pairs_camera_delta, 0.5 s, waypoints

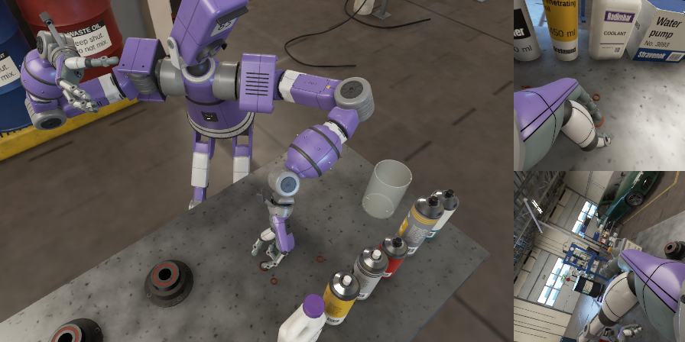R -333 -196 744, 96 15 -24, -25 84 -48, 96, tips 15 -12 123, 21 106 124, 4 106 125, -13 107 122. L 10 235 940, -60 67 44, -64 -73 24, 14, tips 15 -27 125, 15 -67 125, 6 -44 74, -10 -40 66. Camera 1843, 0 -64 -77

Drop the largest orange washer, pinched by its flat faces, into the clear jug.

R: position x=+0 y=+0 z=+0 rotation rx=+0.0 ry=+0.0 rz=+0.1 | L: position x=+27 y=-33 z=+35 rotation rx=+0.9 ry=-1.7 rz=-1.1 grip=+3 thumb thumb_x=+0 thumb_y=+0 thumb_z=-1 index index_x=-3 index_y=-5 index_z=+2 middle middle_x=+0 middle_y=+0 middle_z=+0 ring ring_x=+0 ring_y=+0 ring_z=+0
